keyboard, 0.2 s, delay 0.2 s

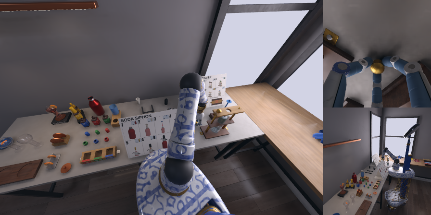R 293 773 517, 6 100 -4, -30 6 95, 23, tips 0 -19 147, 17 10 147, -17 10 147. Base. Camera 790, 0 75 67, 100 0 0

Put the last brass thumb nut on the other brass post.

> x17 thumb 0 2 -1 index -3 -1 -1 middle 3 -1 -1
